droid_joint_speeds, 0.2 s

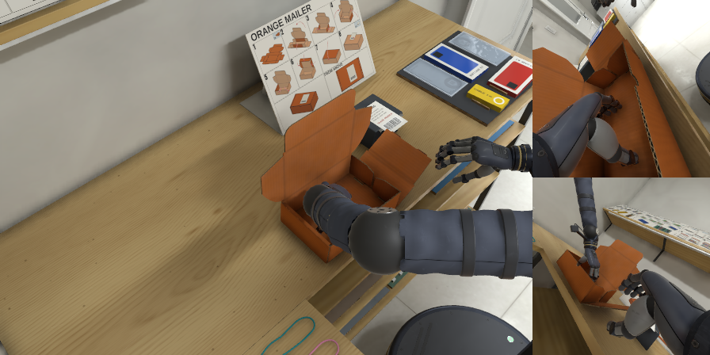R joints -52 23 -11 129 34 9 -31, 305 -152 955, 68 20 -70, 65 28 71, 61, tips 15 8 124, 21 85 125, 4 85 125, -12 86 122, -27 88 109. L joints 81 21 -128 74 -30 23 84, 528 41 866, 18 -5 -98, 16 99 -2, 87, tips 14 5 124, 21 -97 125, 4 -96 125, -13 -97 122, -27 -94 107. Torso joints 826. Base. Camera 348 742 1855, 29 -58 -76, -89 -45 0

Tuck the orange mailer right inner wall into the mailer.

[0.00, -0.07, -0.22, -0.59, -0.03, 1.10, 0.16, 0.36, 0.000, 0.000, 0.000, 0.000, 0.000, 0.000, 0.000, 0.000, 0.000, 0.000, 0.000, 0.000, 0.000, 0.000, 0.000, 0.00, 0.00, 0.00, 0.00, 0.00, 0.00, 0.00, 0.25, 0.001, -0.006, 0.000, 0.000, 0.000, 0.000, 0.000, 0.000, 0.000, 0.000, 0.000, 0.000, 0.000, 0.000, 0.000, 0.000, 0.000, 0.000, 0.00]
